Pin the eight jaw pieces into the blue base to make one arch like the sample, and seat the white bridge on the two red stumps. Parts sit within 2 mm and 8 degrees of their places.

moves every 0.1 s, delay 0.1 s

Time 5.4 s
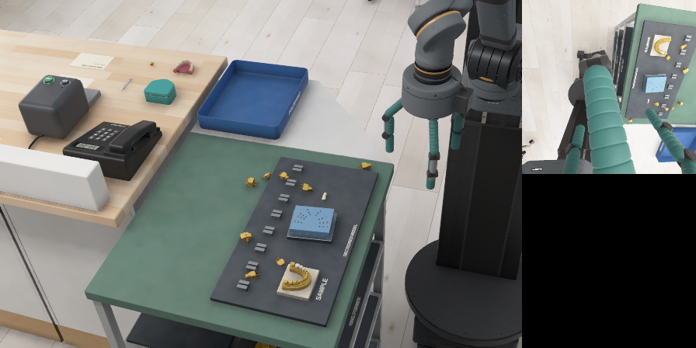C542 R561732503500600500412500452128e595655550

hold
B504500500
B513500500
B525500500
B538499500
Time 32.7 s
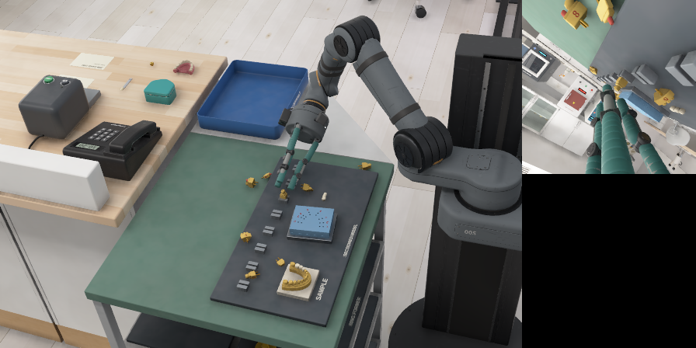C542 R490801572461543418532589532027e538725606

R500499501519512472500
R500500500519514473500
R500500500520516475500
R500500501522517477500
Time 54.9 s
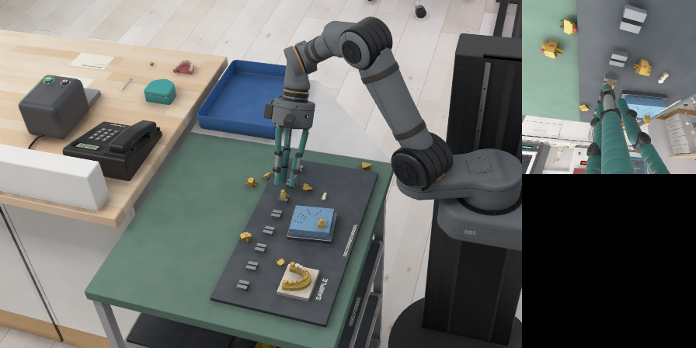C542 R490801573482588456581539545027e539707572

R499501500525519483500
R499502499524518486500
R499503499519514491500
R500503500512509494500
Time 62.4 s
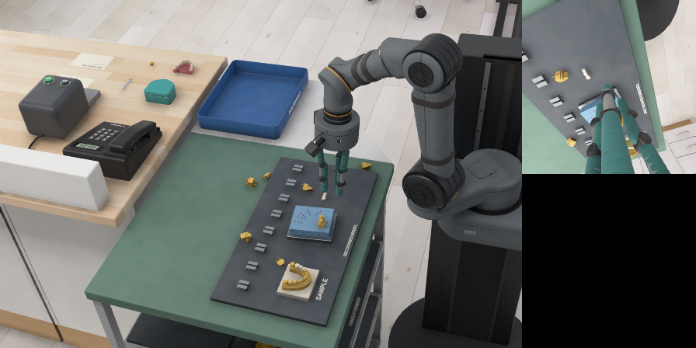C542 R521796561493600494600507493032e566695531

R525511544492544499500
R525511546492544498500
R525510546492544498500
R524510544491543498500
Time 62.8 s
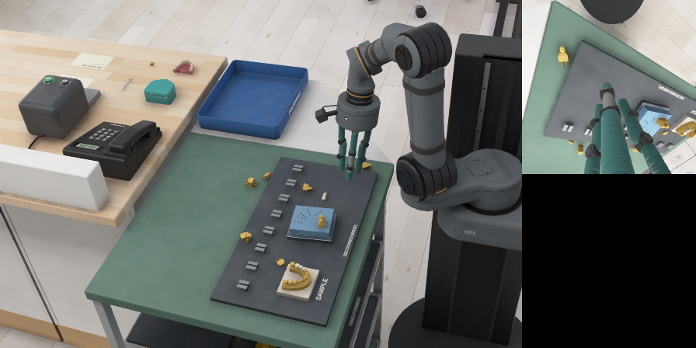C542 R532801581487598488572502431033e563696545

R523511542491541497500
R515512528494528498500
R506512513497514499500
R501507503
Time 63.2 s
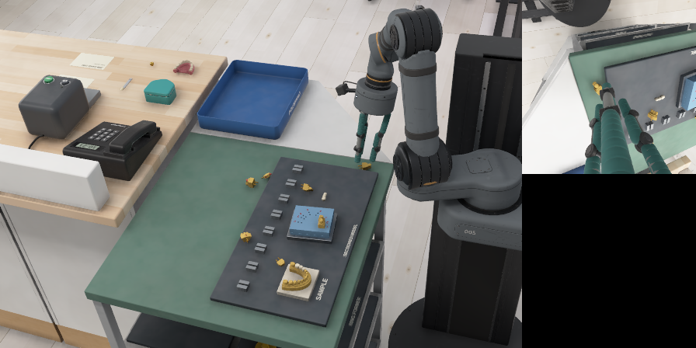C542 R542806598481597484523488403033e564698563

R500502500
hold
hold
R499503499
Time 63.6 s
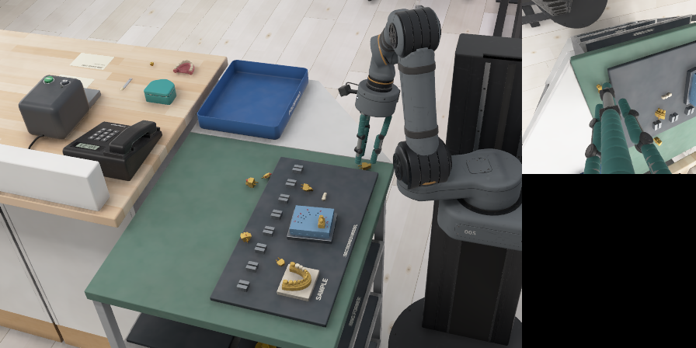C542 R542808598481597484519488403033e564699565

R498507499
R498512498500499499500
R498514497
R498510498
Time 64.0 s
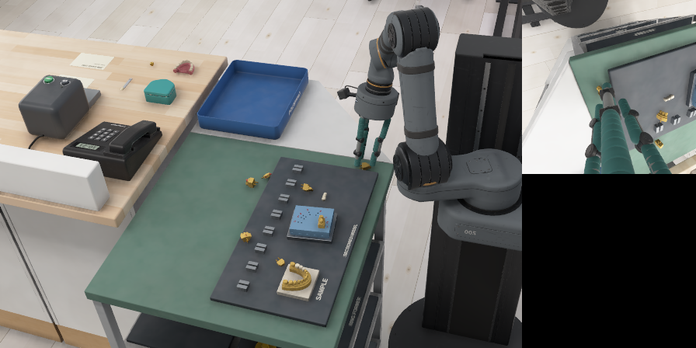C542 R542811598482597484520488403033e563700567

R499505500
hold
R500500500
R500500500500500500496
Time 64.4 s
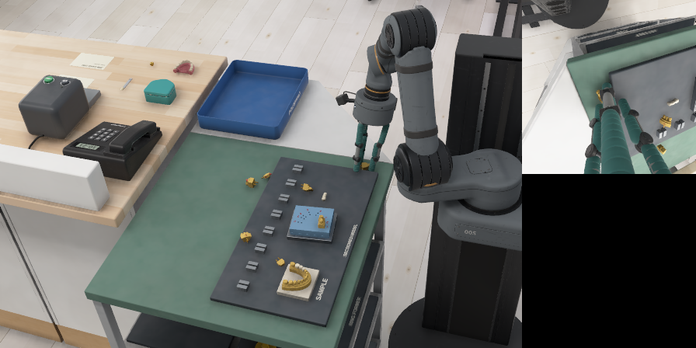C542 R541814597482597484520488403033e562701568

hold
R500500500500500500491
hold
R500499500500500500493
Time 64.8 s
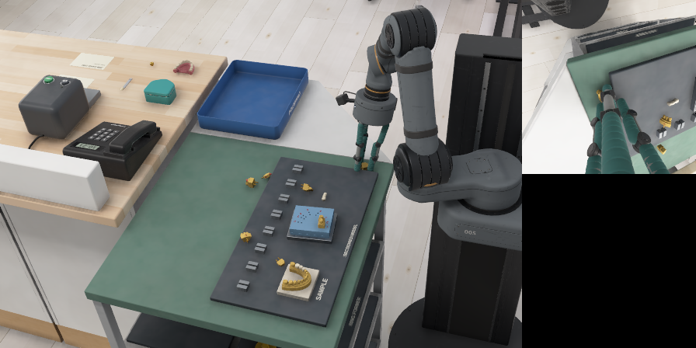C542 R541814597482597484520488403025e562701568

R500494500
R500488500
R499481497
R497479493
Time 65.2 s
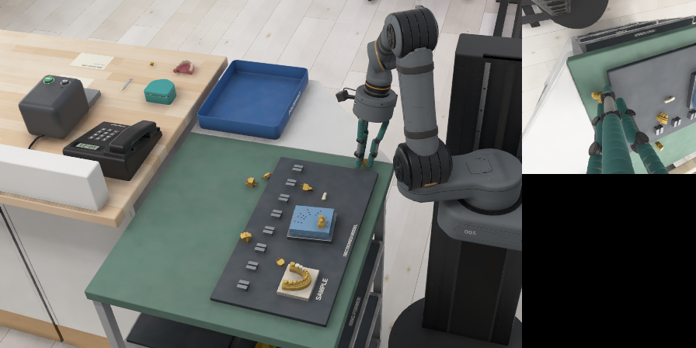C542 R541810597482597484520488403022e563700566

R495490487500500500500
R494503482
R495511482500501500500
R495512485
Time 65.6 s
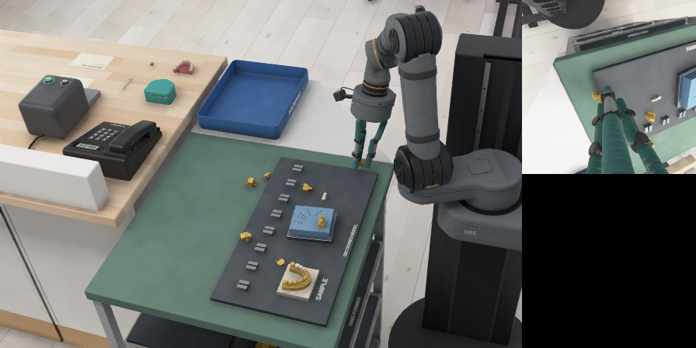C542 R539807591482597485520488403022e563698559

R497509491
R499506497
hold
hold
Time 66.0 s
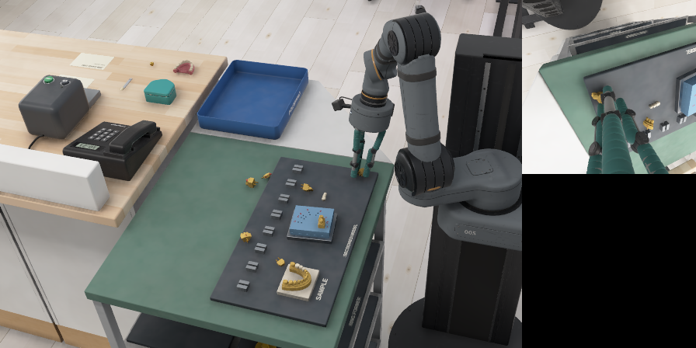C542 R538811588482597485519488403022e562698558

R500500500500500500510
hold
hold
hold
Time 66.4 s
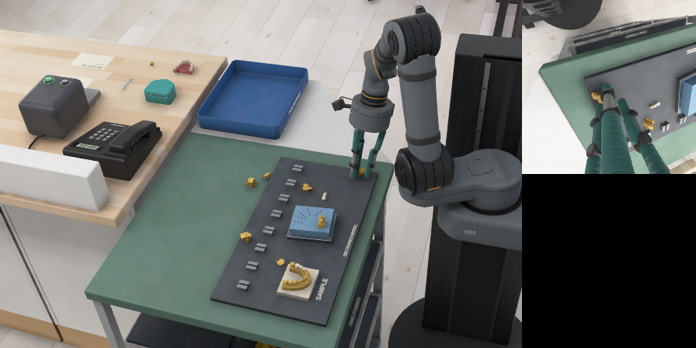C542 R538811588482597485519488403032e562698558

R500499500
R500493500
R501487501499504499500
R503487502498519496500
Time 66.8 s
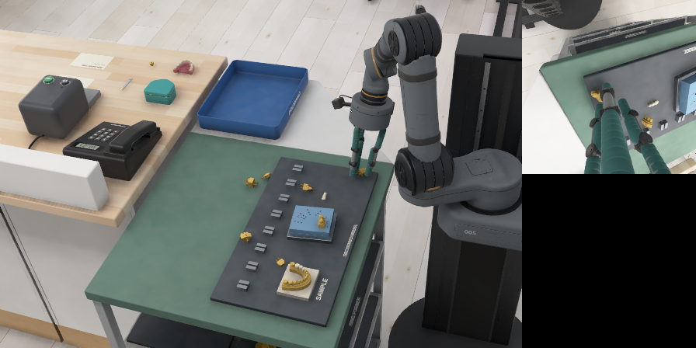C542 R538809588482597485518488402032e562698558

R506490505496534493500
R508492506496542492500
R508494506496544492500
R507496505497544492500
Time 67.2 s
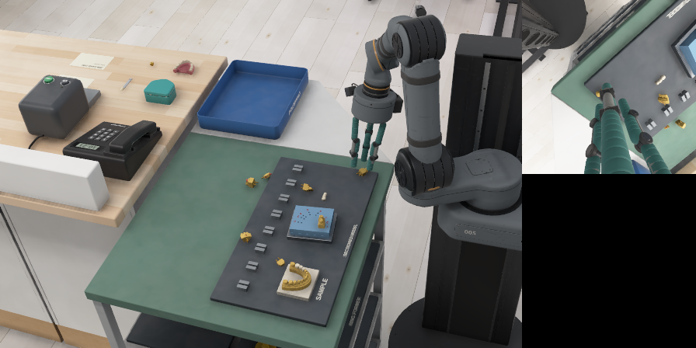C542 R540804590484598488466483407032e564697553

R507498505497541492500
R505502504498531494500
R502506502499519497500
R501505500499508499500
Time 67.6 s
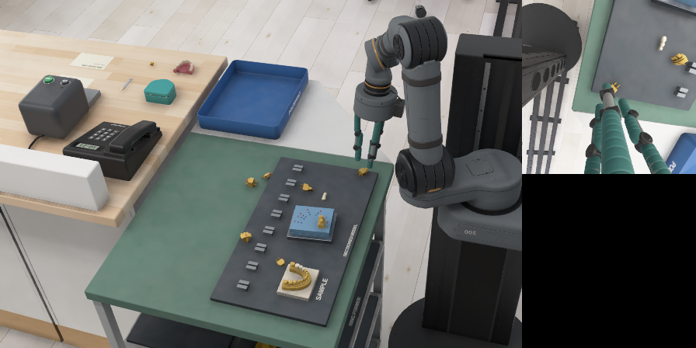C542 R543804592488599492422486439032e564697552

hold
hold
hold
R499504500501501500500
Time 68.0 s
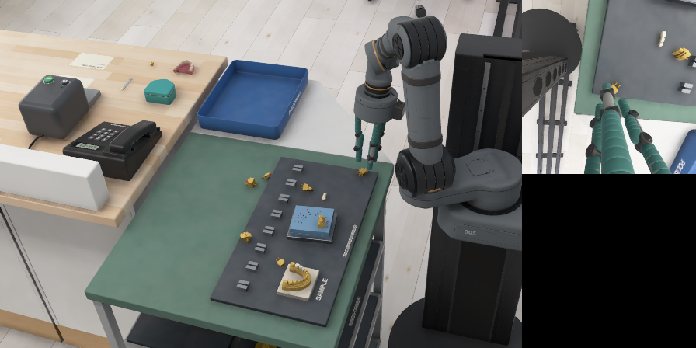C542 R543805592488599491420486442032e564697553

R499508499500502500500
R499512498500502500500
R498515499
R498512499
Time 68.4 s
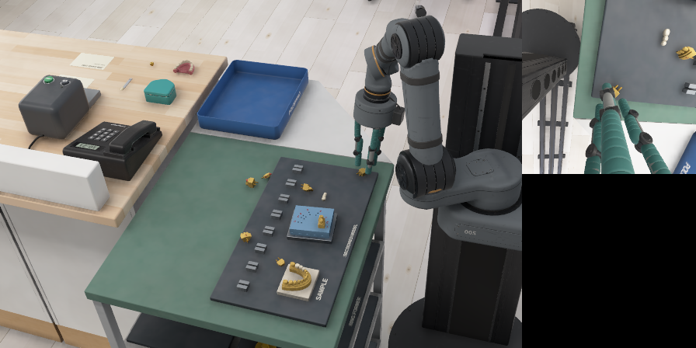C542 R543810591488599492418486444032e563697554

R499506500
hold
hold
R500500499500500500493
hold
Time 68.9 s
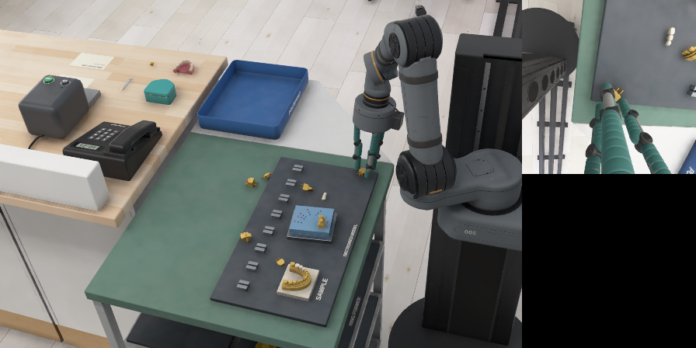C542 R542812591488599492418486444032e562698556

R500501500
hold
hold
R500500500500500500494
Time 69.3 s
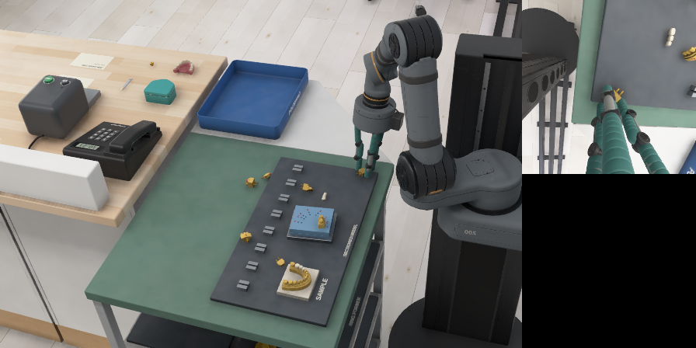C542 R542812591488599492418486444025e562698556

hold
hold
hold
R500499500500500500494
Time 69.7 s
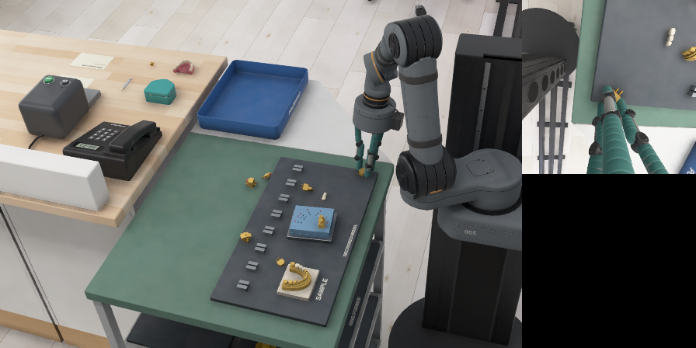C542 R542812591488599492418486444021e562698556

R500494500
R500490500
R500488500
R500489500500500500504
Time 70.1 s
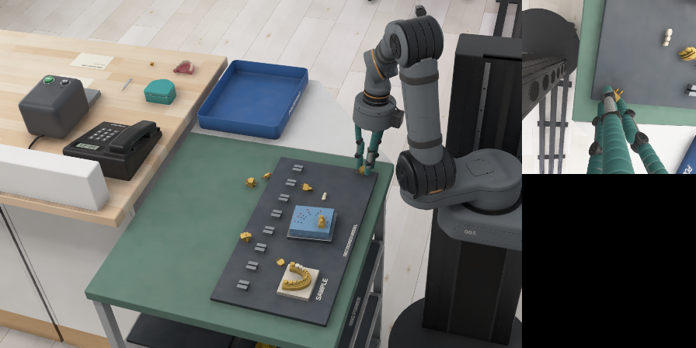C542 R542810591488599492418486444021e563698554

R500493500
hold
hold
hold
